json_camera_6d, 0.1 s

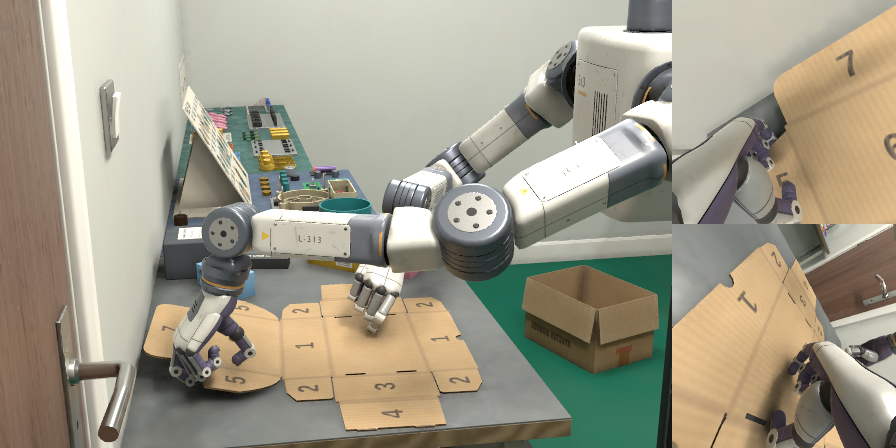R 57 169 1463, -36 89 29, -9 28 -96, 31, tips 15 15 107, 16 79 108, 6 43 74, -10 40 66, -21 39 60. L -161 217 1253, 37 86 36, 89 -44 13, 26, tips 16 -19 106, 16 -76 108, 6 -43 74, -10 -40 66, -21 -39 59. Base. Camera 582, -2 -96 -28
{"right": {"position": [0.057, 0.169, 1.463], "rotation": [0.930, 0.367, 0.022, -0.087, 0.278, -0.957], "gripper": 0.031, "thumb": [0.015, 0.015, 0.107], "index": [0.016, 0.079, 0.108], "middle": [0.006, 0.043, 0.074], "ring": [-0.010, 0.040, 0.066], "little": [-0.021, 0.039, 0.060]}, "left": {"position": [-0.161, 0.217, 1.253], "rotation": [-0.270, -0.271, 0.924, 0.889, -0.440, 0.131], "gripper": 0.026, "thumb": [0.016, -0.019, 0.106], "index": [0.016, -0.076, 0.108], "middle": [0.006, -0.043, 0.074], "ring": [-0.010, -0.040, 0.066], "little": [-0.021, -0.039, 0.059]}, "base": [0.000, 0.000, 0.000]}

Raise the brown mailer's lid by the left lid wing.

{"right": {"position": [0.057, 0.180, 1.468], "rotation": [0.933, 0.360, 0.024, -0.085, 0.285, -0.955], "gripper": 0.032, "thumb": [0.016, 0.014, 0.109], "index": [0.017, 0.078, 0.110], "middle": [0.006, 0.044, 0.074], "ring": [-0.010, 0.040, 0.067], "little": [-0.021, 0.039, 0.060]}, "left": {"position": [-0.158, 0.195, 1.246], "rotation": [-0.236, -0.274, 0.932, 0.897, -0.431, 0.100], "gripper": 0.019, "thumb": [0.016, -0.025, 0.105], "index": [0.017, -0.069, 0.106], "middle": [0.006, -0.044, 0.074], "ring": [-0.010, -0.040, 0.065], "little": [-0.021, -0.039, 0.058]}, "base": [0.000, 0.000, 0.000]}
